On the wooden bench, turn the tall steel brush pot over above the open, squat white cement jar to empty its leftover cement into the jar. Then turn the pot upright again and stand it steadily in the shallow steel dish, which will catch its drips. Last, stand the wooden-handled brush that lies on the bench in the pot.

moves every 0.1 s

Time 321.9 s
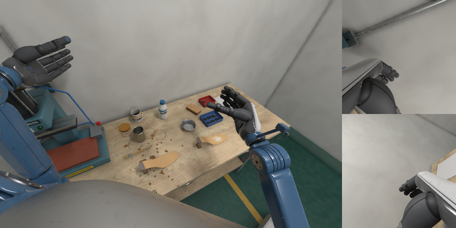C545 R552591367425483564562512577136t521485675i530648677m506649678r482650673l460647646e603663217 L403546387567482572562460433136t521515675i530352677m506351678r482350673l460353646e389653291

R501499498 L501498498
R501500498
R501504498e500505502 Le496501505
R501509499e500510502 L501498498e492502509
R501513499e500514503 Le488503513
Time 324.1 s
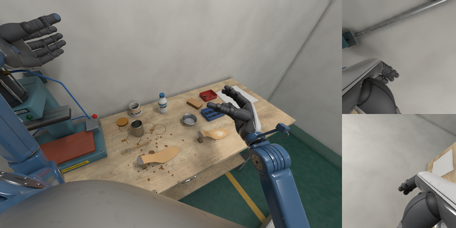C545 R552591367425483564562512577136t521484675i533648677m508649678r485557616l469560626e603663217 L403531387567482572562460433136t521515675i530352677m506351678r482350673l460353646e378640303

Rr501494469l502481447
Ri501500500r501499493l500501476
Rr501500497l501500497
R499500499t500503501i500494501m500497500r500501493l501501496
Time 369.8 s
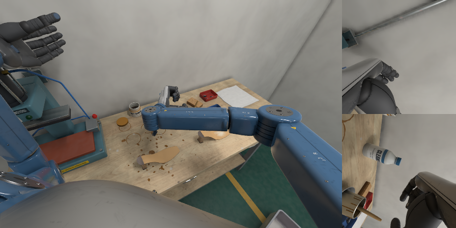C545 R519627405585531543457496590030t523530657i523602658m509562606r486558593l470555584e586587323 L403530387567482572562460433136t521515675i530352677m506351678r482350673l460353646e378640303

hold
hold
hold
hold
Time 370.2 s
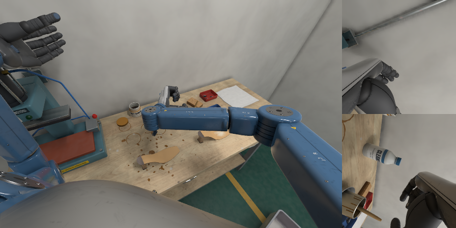C545 R519627405585531543457496590030t523530657i523602658m509562606r486558593l470555584e586587323 L403530387567482572562460433136t521515675i530352677m506351678r482350673l460353646e378640303

done
